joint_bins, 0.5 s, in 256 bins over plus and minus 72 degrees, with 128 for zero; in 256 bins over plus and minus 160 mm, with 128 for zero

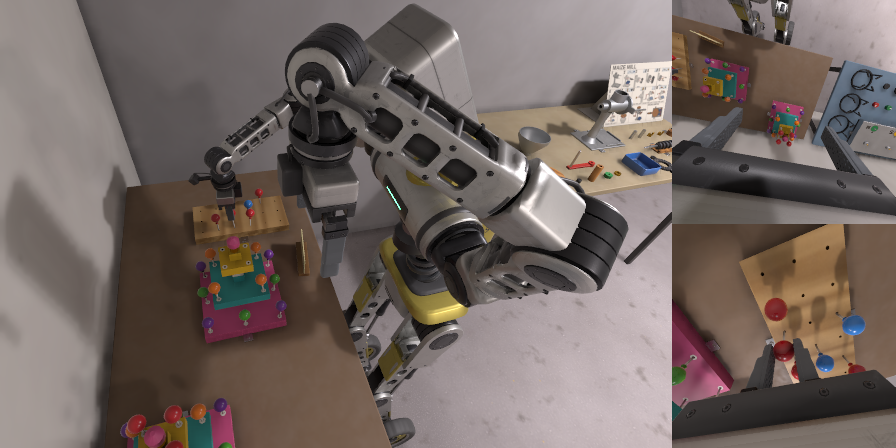R joints 77 63 -97 90 82 -76 -145, 436 -379 100, -5 -6 -100, -11 -99 6, 26. L joints 166 30 -130 78 148 -112 37, 346 209 606, 0 0 -100, 0 100 0, 110. Torso joints 464. Base. Camera 451 530 962, -27 -65 -71, -95 29 9

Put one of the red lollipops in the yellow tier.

144 114 132 131 136 111 128 54 128 128 128 128 128 128 128 255 128 128 128 128
